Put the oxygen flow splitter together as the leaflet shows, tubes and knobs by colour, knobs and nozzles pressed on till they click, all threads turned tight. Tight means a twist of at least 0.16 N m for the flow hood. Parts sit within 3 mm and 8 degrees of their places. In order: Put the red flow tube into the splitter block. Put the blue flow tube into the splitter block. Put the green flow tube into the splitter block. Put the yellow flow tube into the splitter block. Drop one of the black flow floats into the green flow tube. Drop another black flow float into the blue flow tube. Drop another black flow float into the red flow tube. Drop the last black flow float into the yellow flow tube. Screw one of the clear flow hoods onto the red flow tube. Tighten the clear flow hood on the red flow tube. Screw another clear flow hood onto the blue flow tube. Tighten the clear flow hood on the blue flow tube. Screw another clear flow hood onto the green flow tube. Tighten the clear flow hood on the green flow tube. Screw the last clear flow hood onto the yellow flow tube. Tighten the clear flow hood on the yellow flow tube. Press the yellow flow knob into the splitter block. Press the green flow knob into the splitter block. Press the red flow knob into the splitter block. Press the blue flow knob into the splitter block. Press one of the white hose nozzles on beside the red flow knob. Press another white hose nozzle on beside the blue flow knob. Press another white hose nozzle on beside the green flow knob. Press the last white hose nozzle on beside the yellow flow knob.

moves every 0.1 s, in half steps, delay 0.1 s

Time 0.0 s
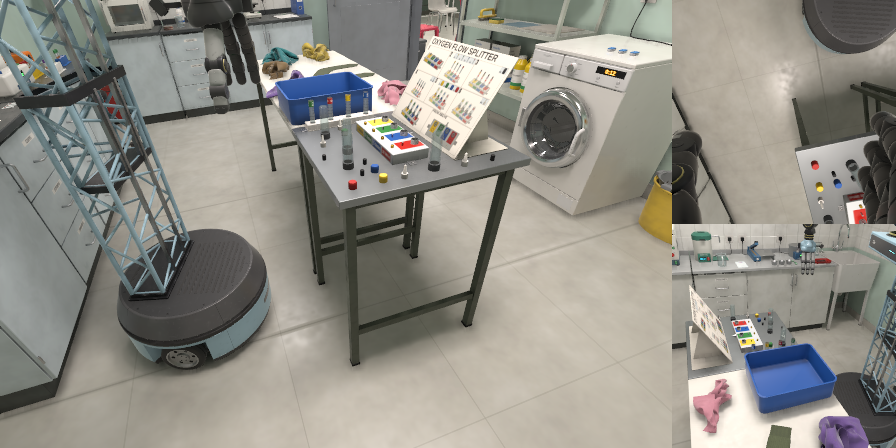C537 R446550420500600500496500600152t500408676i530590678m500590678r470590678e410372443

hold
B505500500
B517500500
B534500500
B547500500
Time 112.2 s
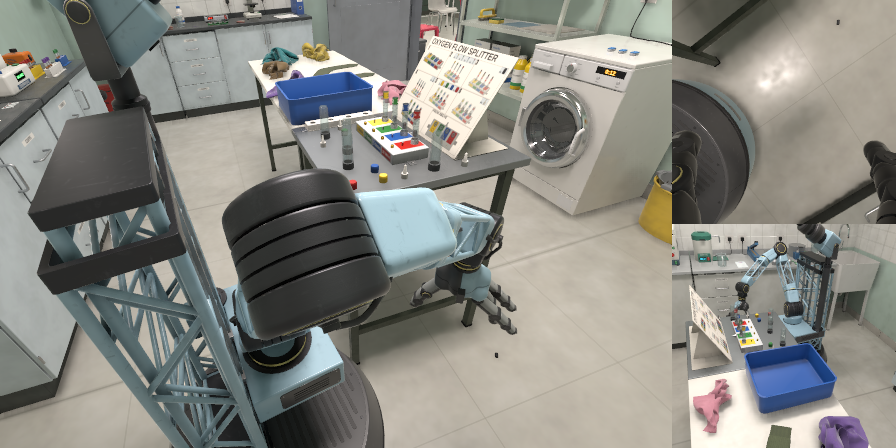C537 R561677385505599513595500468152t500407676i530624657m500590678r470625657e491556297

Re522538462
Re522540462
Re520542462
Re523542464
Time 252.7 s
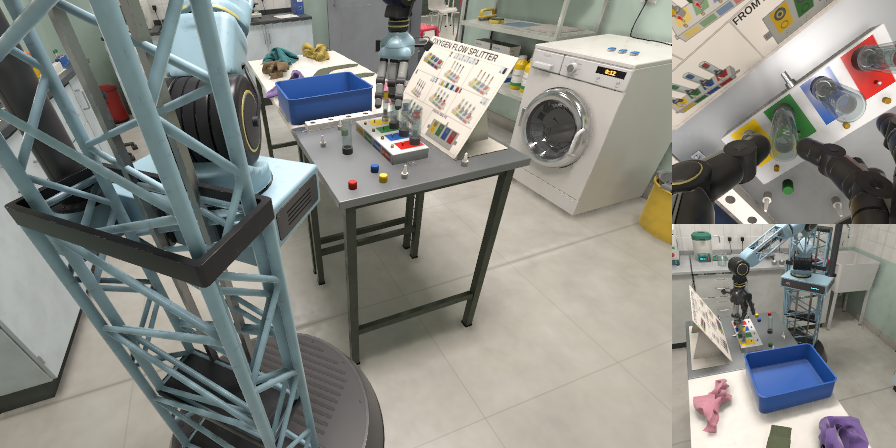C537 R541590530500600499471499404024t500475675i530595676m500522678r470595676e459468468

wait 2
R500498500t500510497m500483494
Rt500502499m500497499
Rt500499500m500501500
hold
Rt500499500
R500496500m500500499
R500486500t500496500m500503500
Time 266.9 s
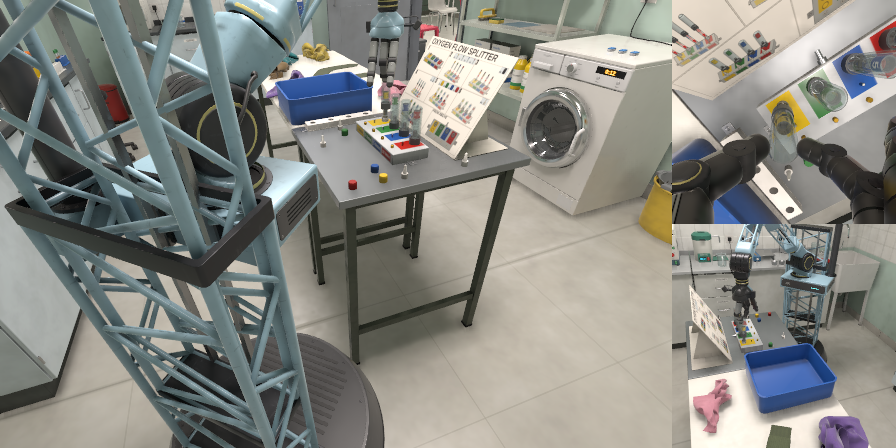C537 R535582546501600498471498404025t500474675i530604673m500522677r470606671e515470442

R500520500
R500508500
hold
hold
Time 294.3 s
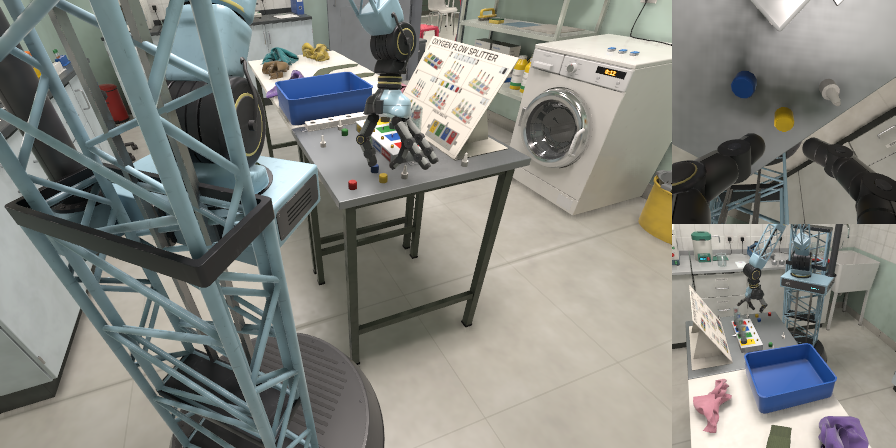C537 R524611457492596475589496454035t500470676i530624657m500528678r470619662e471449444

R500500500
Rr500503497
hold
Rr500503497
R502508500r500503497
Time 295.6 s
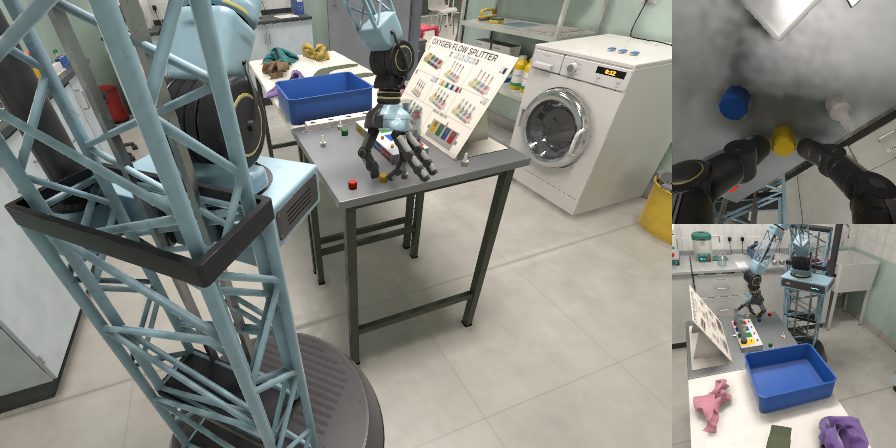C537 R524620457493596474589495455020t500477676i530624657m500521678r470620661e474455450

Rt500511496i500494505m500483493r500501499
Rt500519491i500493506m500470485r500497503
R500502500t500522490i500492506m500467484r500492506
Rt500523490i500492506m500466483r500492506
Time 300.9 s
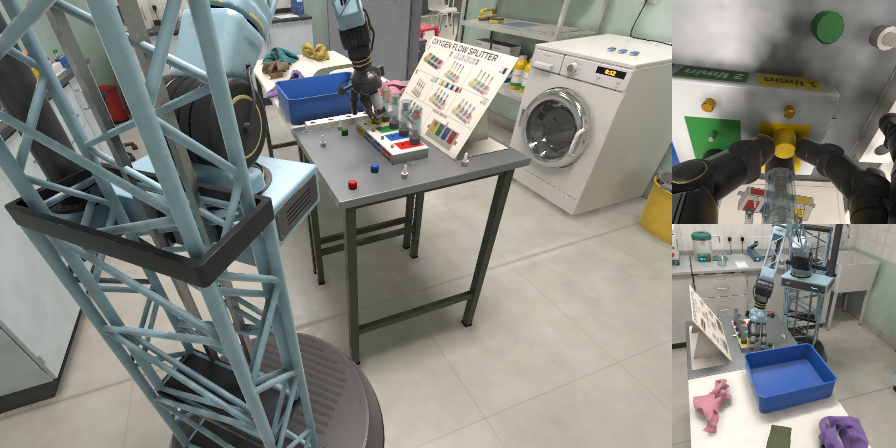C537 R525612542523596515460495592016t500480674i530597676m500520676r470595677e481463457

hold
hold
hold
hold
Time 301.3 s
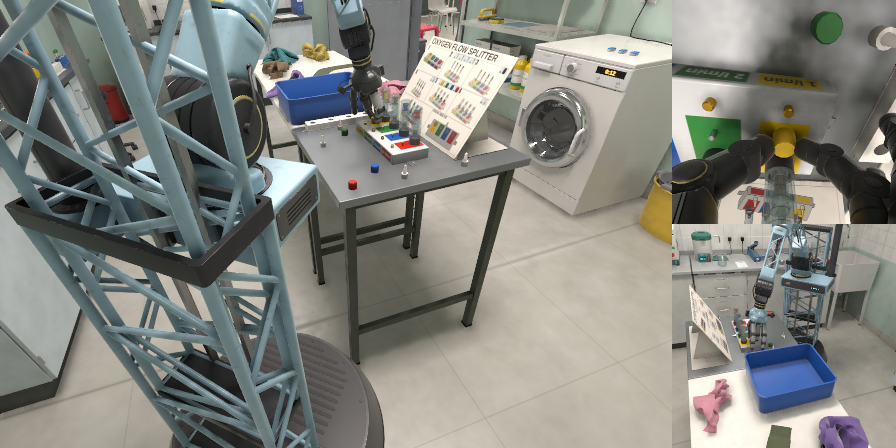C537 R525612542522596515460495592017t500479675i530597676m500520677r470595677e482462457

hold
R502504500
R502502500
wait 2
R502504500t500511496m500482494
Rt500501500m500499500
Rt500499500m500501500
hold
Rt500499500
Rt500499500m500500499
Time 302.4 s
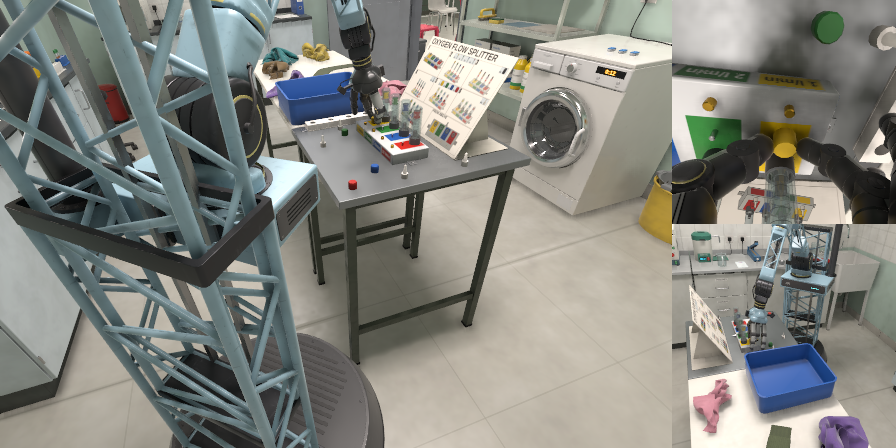C537 R525612542522596515460495592021t500478675i530597676m500522677r470595677e482462457

R500488500t500494500i500502499m500504500r500502499
R498472500500496500500t500496500i500509495m500502500r500510495
R486446498500482500500t500495500m500503500
R469434495500462500500i500515491m500501501r500517490
R448446492498438500500i500515490m500501501r500516490
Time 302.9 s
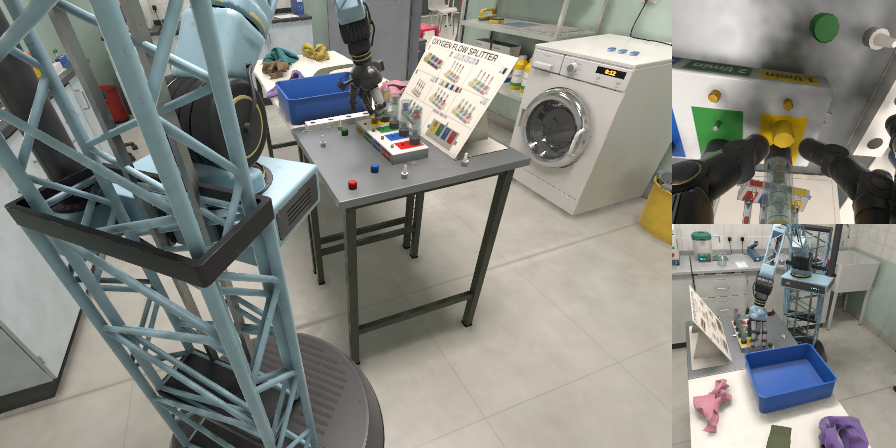C537 R522603542520596517449495586029t500472675i530607670m500525677r470606671e482457450

R434470490498418502500t500499501i500514490m500501501r500515489
R426496492498408502500i500511491r500511491
R426510492500408502500r500505496
R430532493500416502500i500504496r500507494
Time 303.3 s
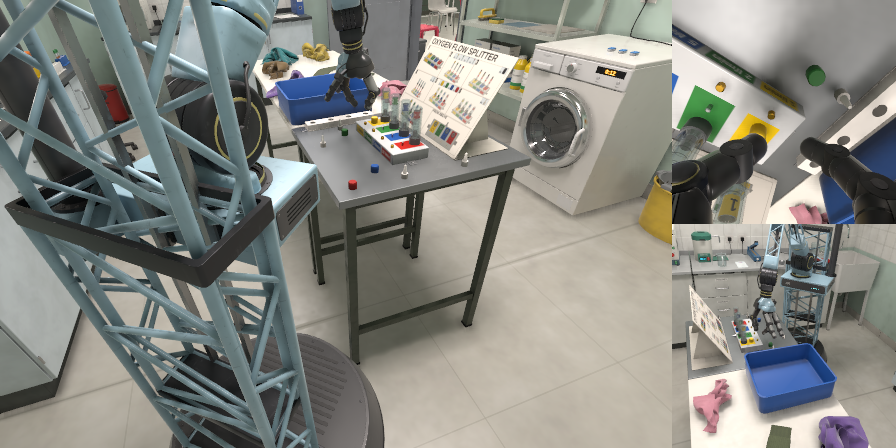C537 R510600541509597524413496548031t500471676i530621660m500526678r470618663e492454440

R442550495500428502500i500502498r500505496
R465556496501454504500r500503497
R484546499i500501499
R496528499500496502500r500502498
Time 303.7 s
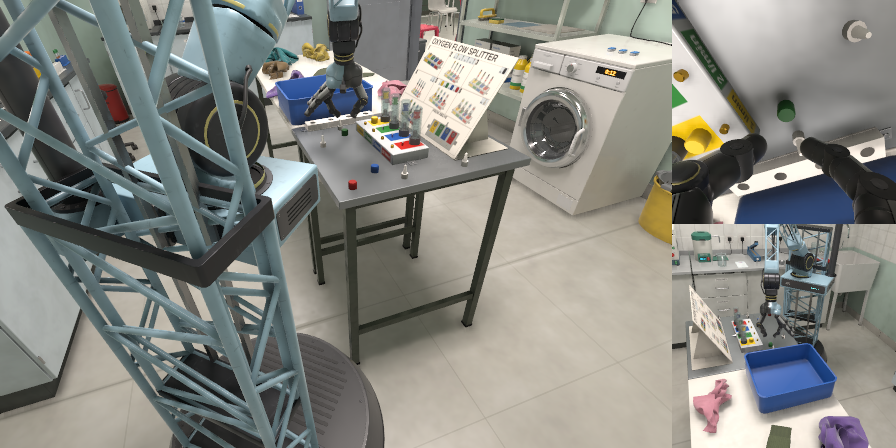C537 R500610540497597526400495507031t500471676i530624657m500526678r470622660e502460441

R498516500r500504496
hold
hold
hold
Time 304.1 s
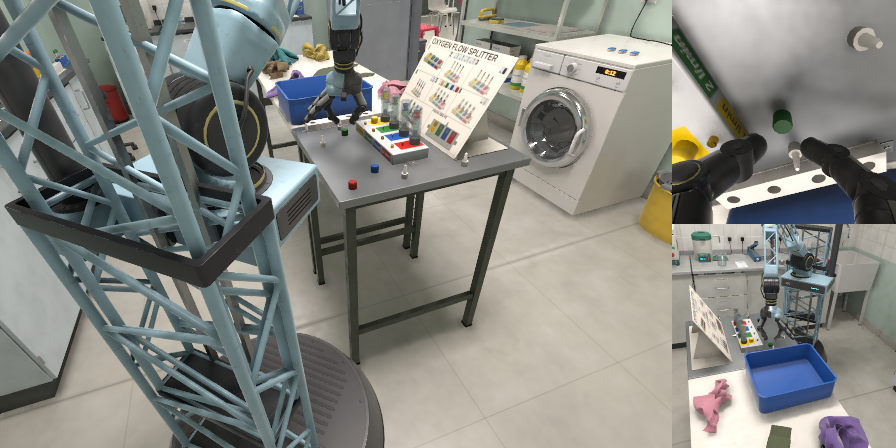C537 R499612540497597526400495507031t500471676i530624657m500526678r470622660e503461442

R500502500498500498500
R500506502493500497500
R498512502
R500520500
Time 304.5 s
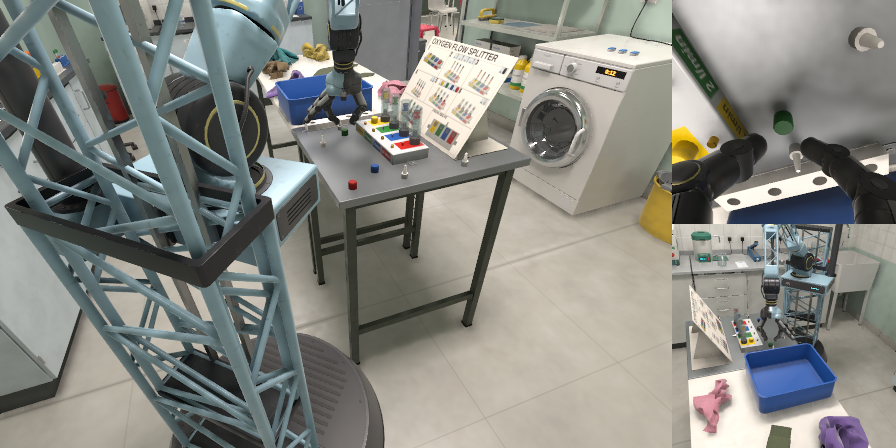C537 R499614540498597523400496507031t500471676i530624657m500526678r470622660e502462444

R502530498
R500534500t500502500m500498500r500503497
R498530500t500506500m500495500
R500518500t500509500m500491500
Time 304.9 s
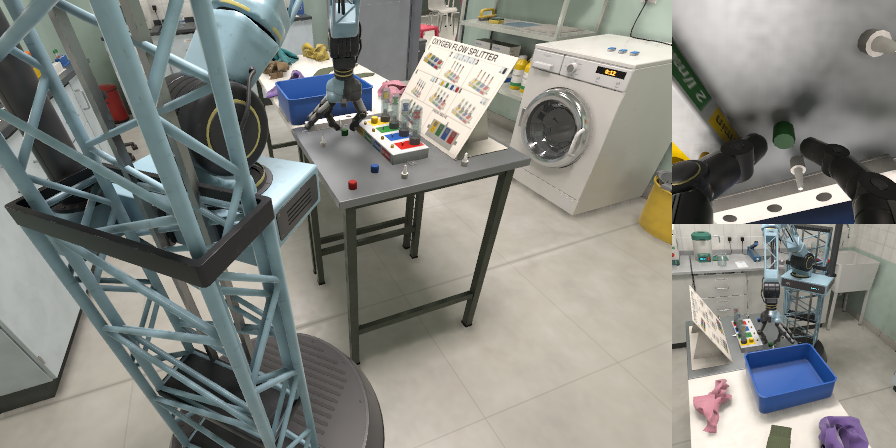C537 R499619540498597523400496507028t500473676i530624657m500524678r470621660e502465447

R500510498t500505500m500495500
R500506500t500506500m500495500
Rt500508497i500498502m500487495r500502498
Rt500516493i500494505m500474488r500499501
Rt500523489i500493506m500464481r500495504
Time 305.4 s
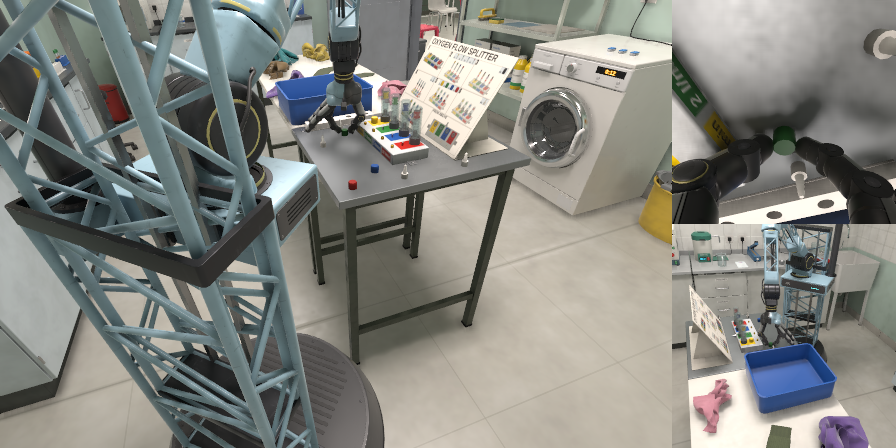C537 R500620540498597523400496507018t500479676i530623659m500520678r470620661e502465448

Ri500492506m500465482r500493506
Ri500492506r500492506
R500492498i500492506r500493505
R500478498i500492505
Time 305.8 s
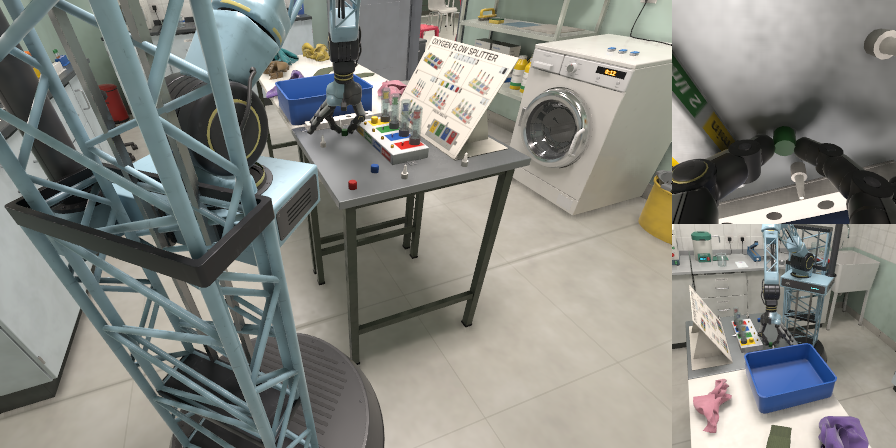C537 R499620540498597523400496507017t500479675i530613666m500520678r470610669e502465448

R504450497500504500500i500492505m500465482r500499501
R514422496500512500500i500492505
R534410486500528500500i500492505
R560422472500550502500i500492504
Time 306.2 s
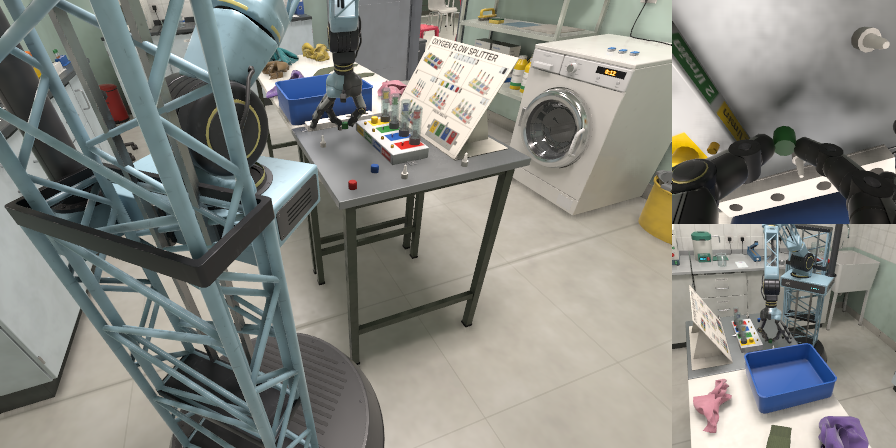C537 R501609539500597523401496513017t500479675i530605671m500520678r470608670e499458440

R581444463500568502500i500493504
R593464459500578502500
R593484459498578502500i500496502r500499500
R593508459498576500500
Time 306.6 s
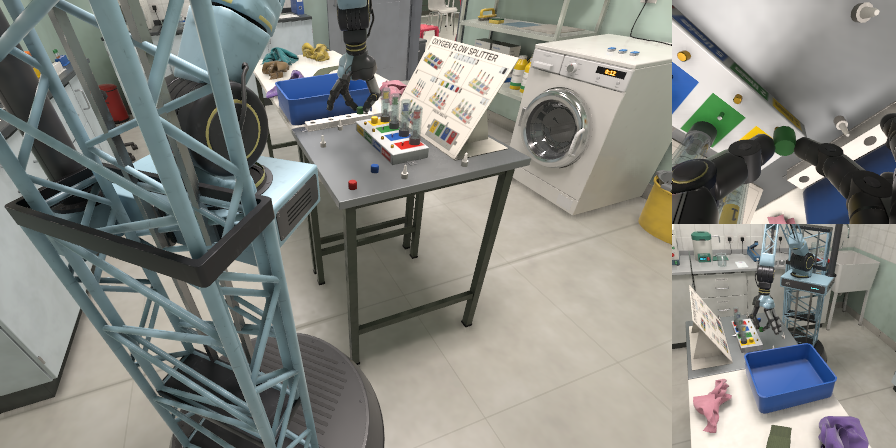C537 R518599531509597521418495558017t500479675i530597676m500520678r470608670e493451435

R574528468500562500500i500499500r500498501
R542544481500536498500i500499500r500495503
R515542494500514498500r500494503
R502528500
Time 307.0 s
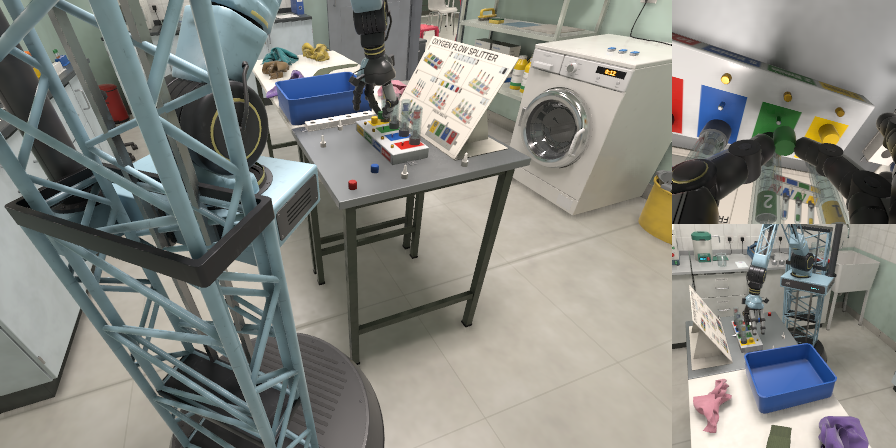C537 R531604526515597517444494583017t500479675i530594676m500520678r470604672e491454440

R498510500r500497502
Rr500496502
hold
Rr500499500
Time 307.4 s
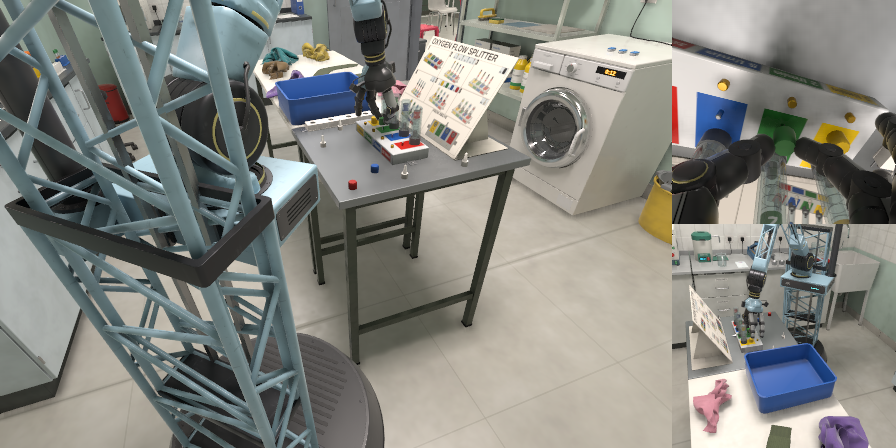C537 R531607526516597517445495583017t500479675i530594676m500520678r470599675e491454441

Rr500499500
R502502500r500498500
R504504499
R506508501
R504510501
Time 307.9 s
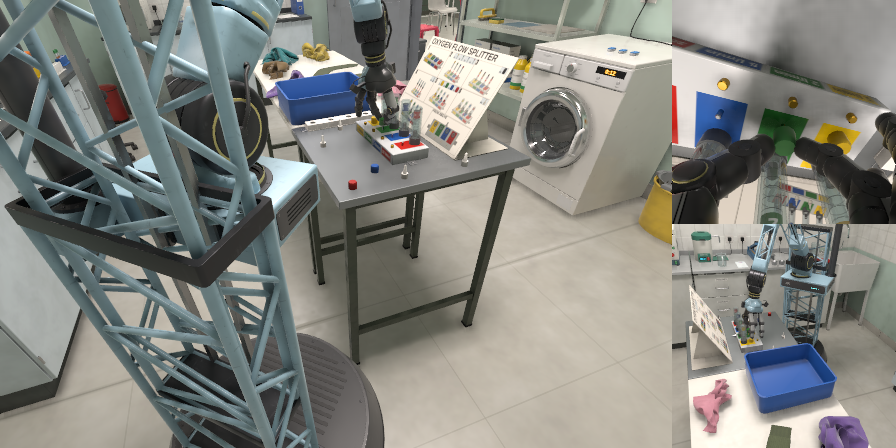C537 R531608526516597517444495583017t500479675i530594676m500520678r470595676e492455442

R502512500
R500512498
R500512498
R500512500
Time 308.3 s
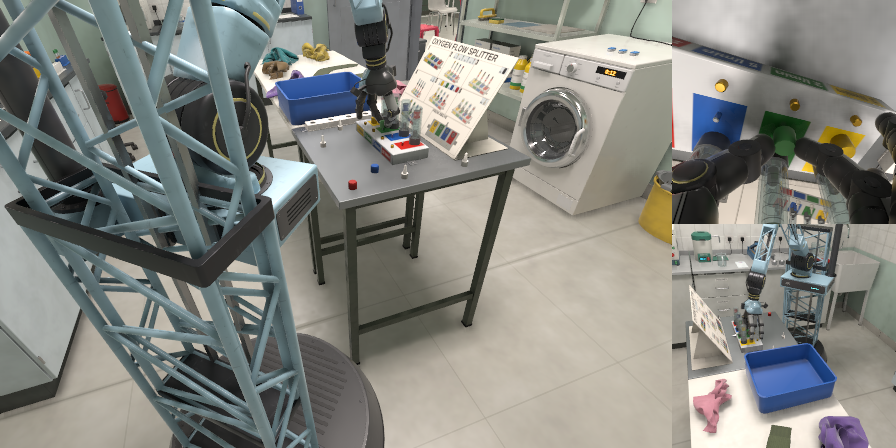C537 R531610526516597517444495583017t500479675i530594676m500520678r470595676e492456443

R500512500
R500510500
R500510500
R500514500
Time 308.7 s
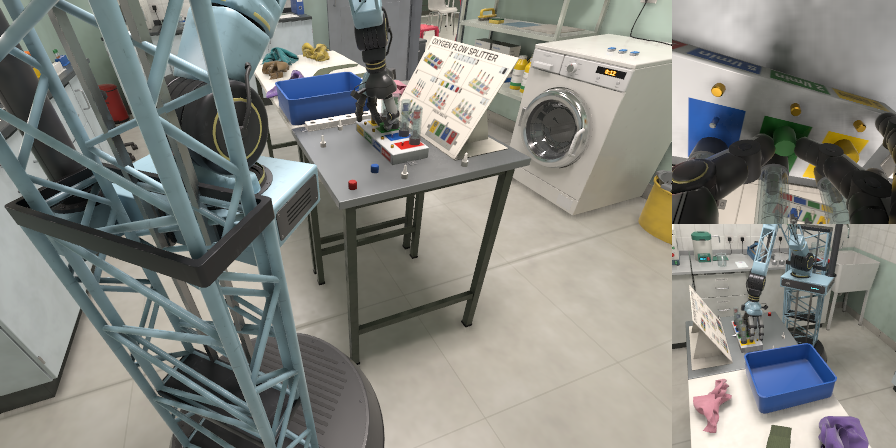C537 R531612526516597517444495583017t500480675i530594676m500520677r470595676e492457444

R500518500
R500520500
R500524500
R500528500
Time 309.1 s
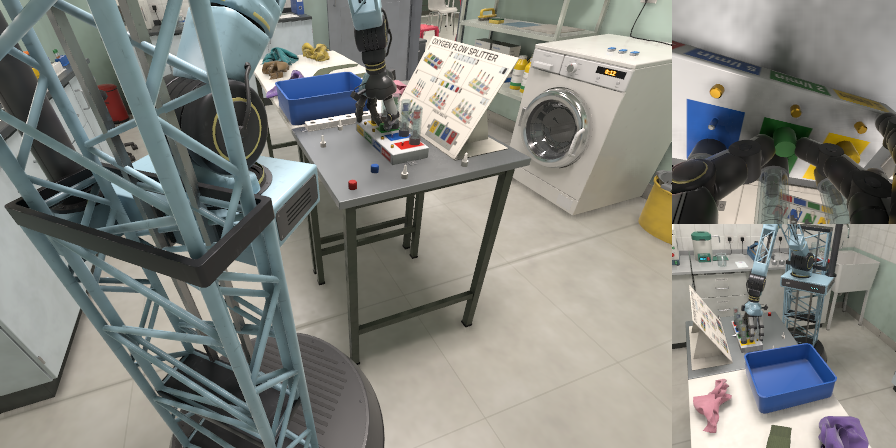C537 R531612526516597517444495583016t500480674i530594676m500520677r470595676e492457445

R500530500
R500502502500500500500
R500502502498500500500
hold
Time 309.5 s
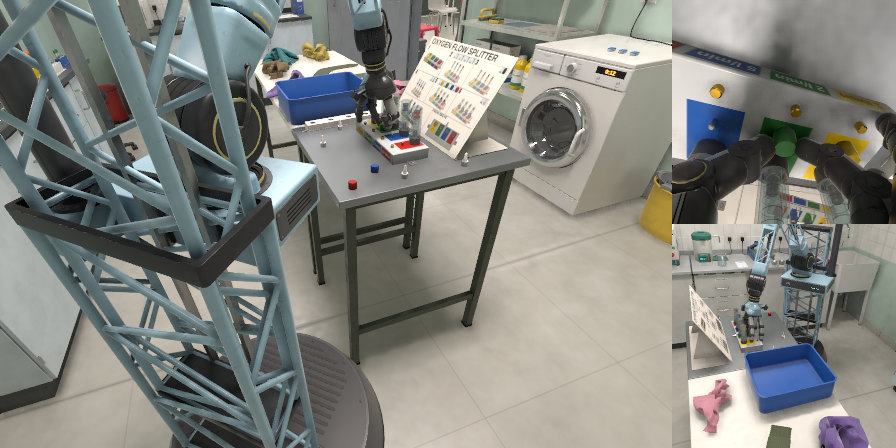C537 R531612526516597517444495583017t500480674i530594676m500520677r470595676e492457444

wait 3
R500502500
hold
hold
Rt500517494m500473489r500499501
R500504500t500506498m500490497r500499500
Rt500499500m500500501r500500499
Rm500501500r500501500
Rt500499500r500501500
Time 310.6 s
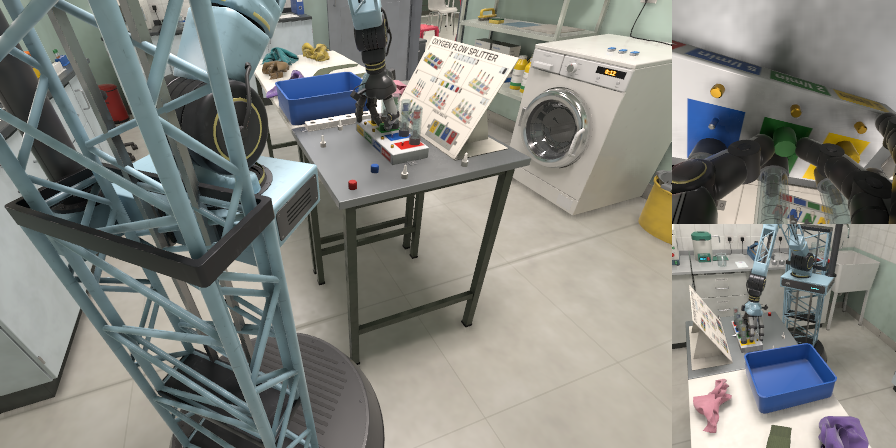C537 R531612526516597517444495583020t500478675i530594676m500521678r470594676e492457444

R500500500t500499500m500500499
R500486500t500497500m500502500
R497468494498500502500t500493500i500510495m500505500r500509495
R489448469497496507500t500493500i500519489m500506500r500517491
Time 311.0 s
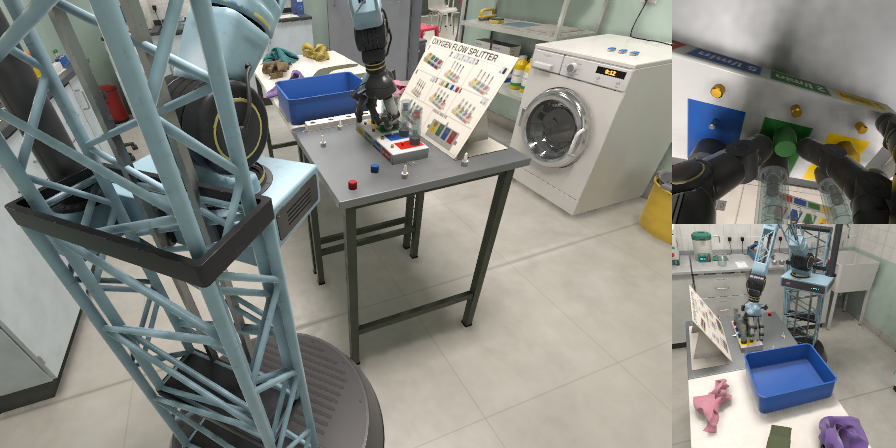C537 R531611526516597516444495583024t500476675i530594676m500523677r470596676e492456443

R480442438493490509500t500495501i500520489r500517490
R470454412492484513500t500497501i500519487m500502501r500515490
R463472397488482516500i500513491r500513490
R460486389485482519500i500508493
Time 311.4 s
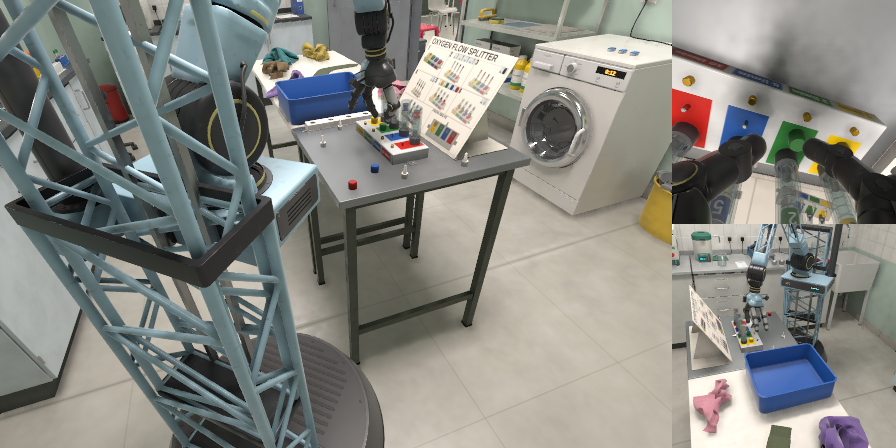C537 R526601513509599513438495579035t500470676i530618663m500529678r470615664e493447427

R460492389485482519500i500505496r500507495
R460496389484480517500r500504497
R460500389484480517500
R460504389482480517500
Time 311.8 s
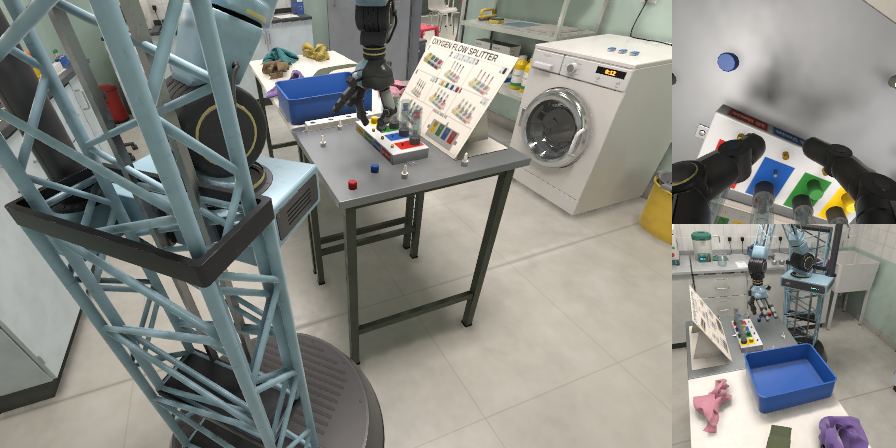C537 R518599490497600504429495570035t500470676i530625657m500528678r470625657e494442415

R460506389482482515500r500501499
R459510387482482515500
R458516389482482515500
R460528393482482513500
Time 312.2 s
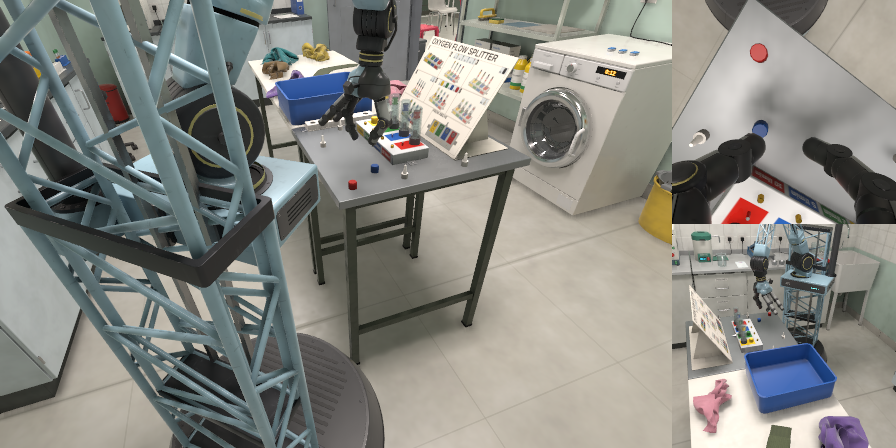C537 R509601465486599491420494559035t500470676i530625657m500528678r470623659e494439407

R464540404482482511500
R473546431487488508500
R486546462493494505500
R496532486
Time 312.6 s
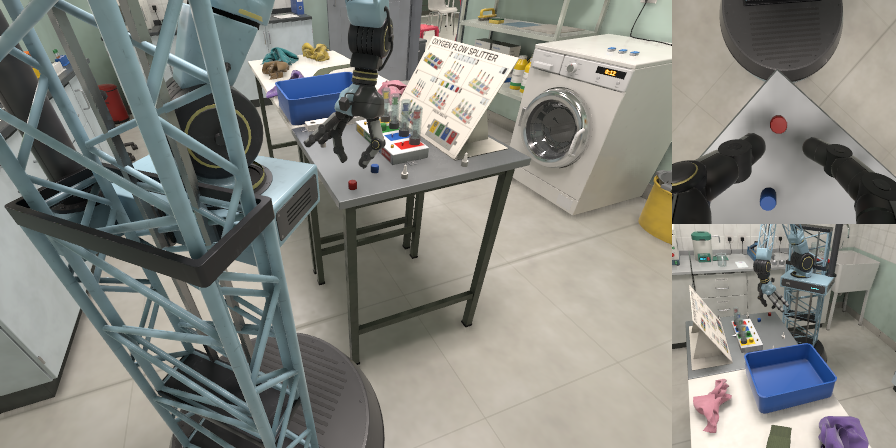C537 R503609450482597481415494553035t500470676i530625657m500528678r470623659e498441409

R497518496
hold
hold
hold
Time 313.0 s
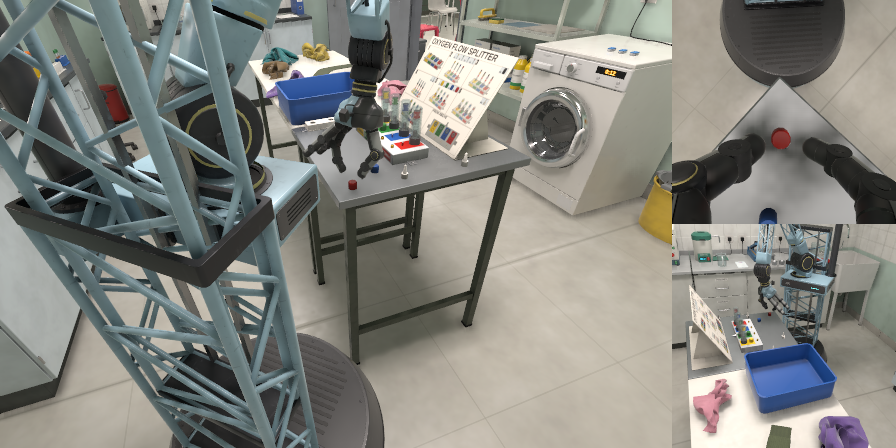C537 R503612449482596481415494552035t500470676i530625657m500528678r470623659e500443410

R500510500498500500500
R502522500
R502532500
R502536500500500498500t500501500m500498500r500502498
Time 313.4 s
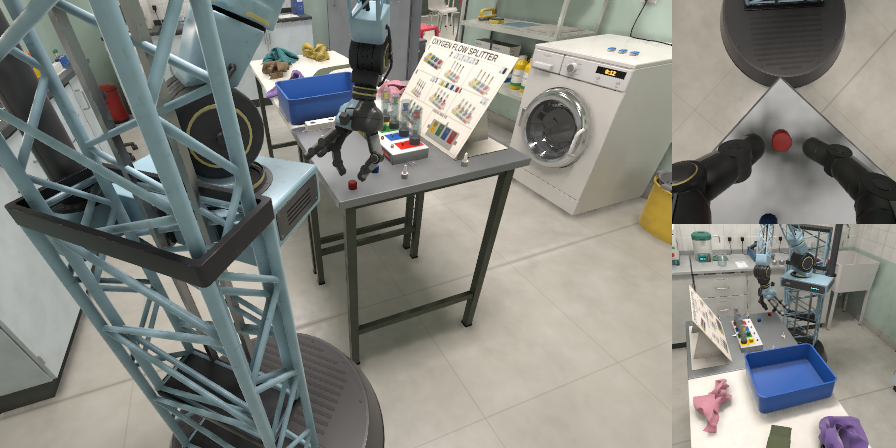C537 R503615449481596480415495553035t500470676i530625657m500528678r470623659e503445413

R500530500t500505500m500494500
R498520500t500508500m500491500
R500510500t500511500m500489500
Rt500503499m500495498r500502498
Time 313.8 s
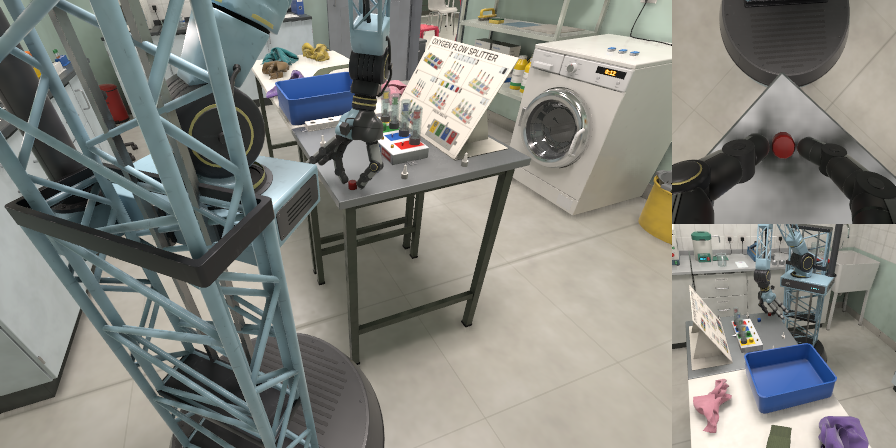C537 R503620449482596480415496553021t500476676i530625657m500521679r470622659e505448417

R500502500t500509497i500497502m500484494r500499500
Rt500517493i500494505m500472487r500496503
Rt500523490i500492506m500466483r500494505
Ri500492506r500494504
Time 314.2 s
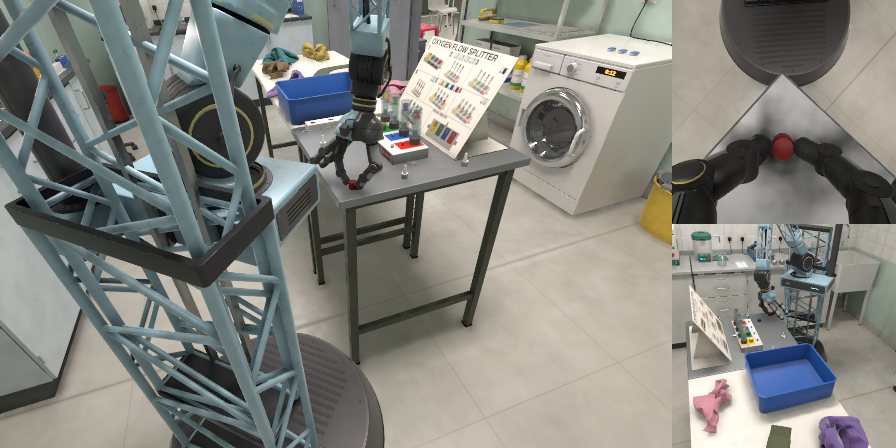C537 R503620449482596480415496552017t500478675i530618663m500518677r470614666e505448417

Rt500523490i500492506m500466483r500495503
R500492500i500492505r500496503
R502480500i500492505
R514460496500512500500i500492505r500502499
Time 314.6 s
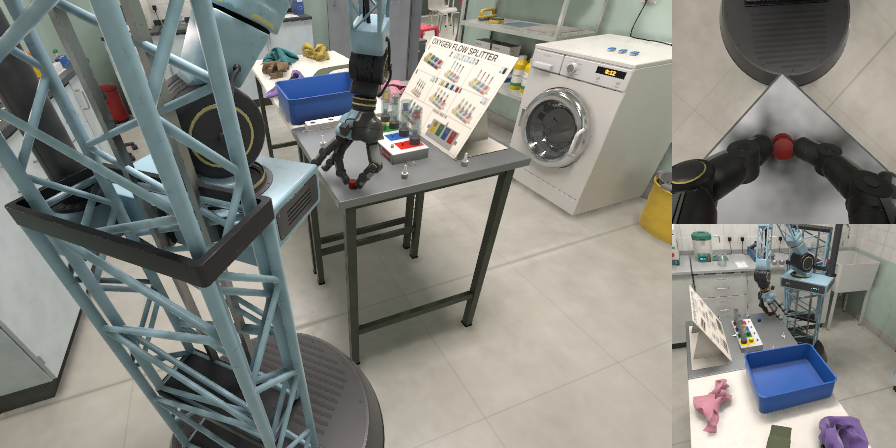C537 R503619449482596480415496552017t500478675i530609668m500518677r470607671e504447415

R533442493500530500500i500492505
R555436489500552500500i500492505
R571444489500570500500i500491504
R580456493500586502500
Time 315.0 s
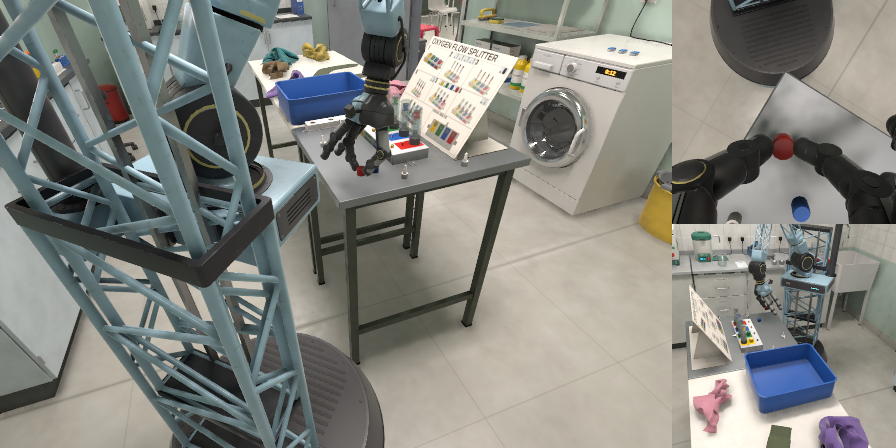C537 R513607448478596486436496577017t500478675i530600674m500518677r470608670e500441404

R581468497500594502500
R577474502500596500500i500498501
R568480509500598500500
R561484514502600498500
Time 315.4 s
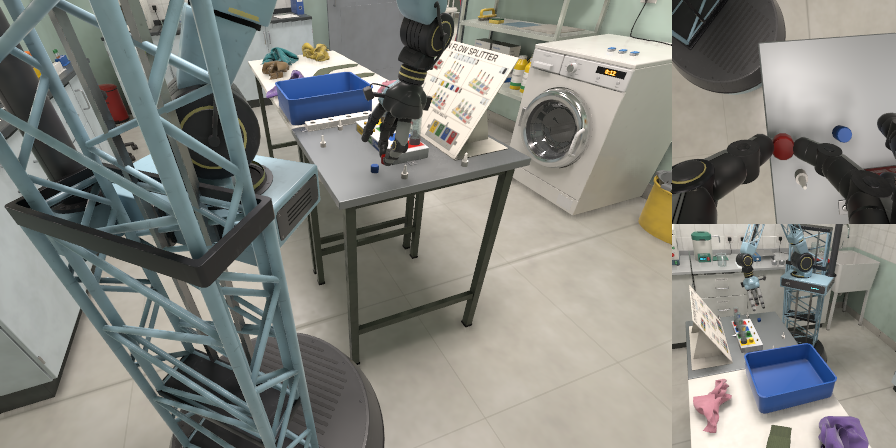C537 R528601449473596504499496600017t500478675i530595676m500518677r470608670e500440398

R556486521502602498500
R551488526500602500500
R544490533500602500500
R537492539502598498500
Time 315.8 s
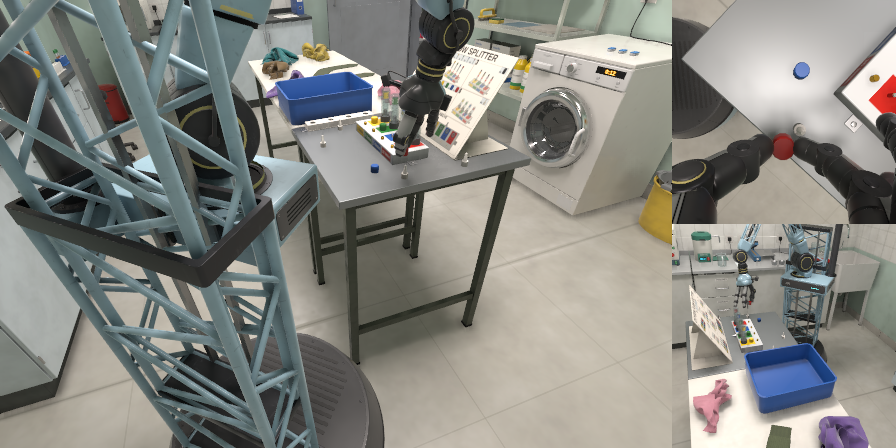C537 R539599454483597520566497575017t500478675i530595676m500518677r470608670e497438398

R527492542502594498500
R521494541502586498500
R515498540500576498500
R508498539500566498500
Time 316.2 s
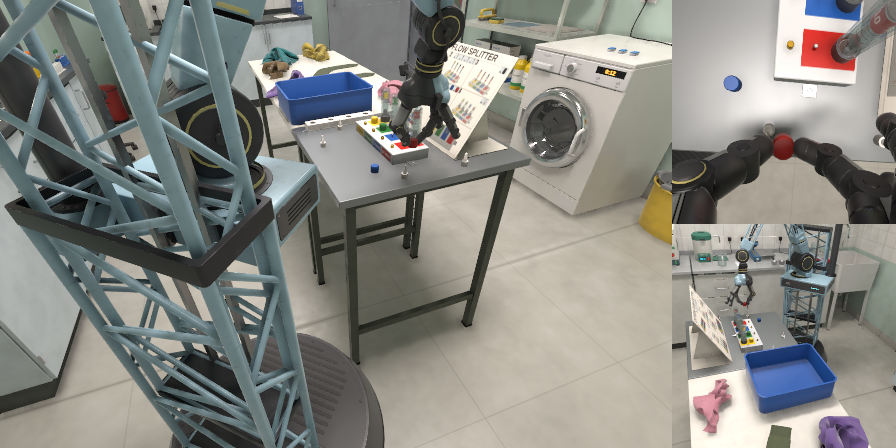C537 R544598462498597526597496523017t500478675i530594676m500519677r470608670e491437403

R504498540500560498500
R504498538502556498500
R502500536500550498500
R499500535500548498500e477502534
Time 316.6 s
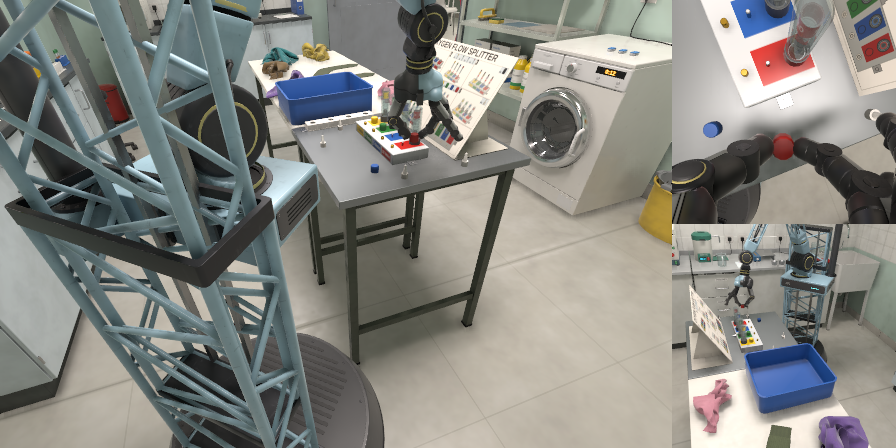C537 R546598471510597524598496479017t500478675i530594676m500518677r470608670e485437411

R498500537500548498500e481504531
R498502537500548498500e477506536
R495504541500548500500e469510549
R493506542500548500500e466512554
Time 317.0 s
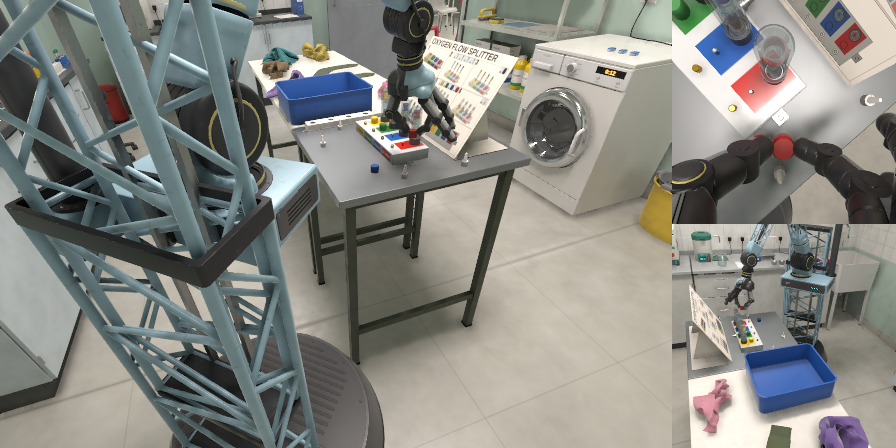C537 R545598478516597519587495451017t500478675i530594676m500518677r470608670e481439419

R493506542500548498500e465514556
R491510544500548498500e465518560
R487516547500548498500e466524564
R488520549500548500500e466526566
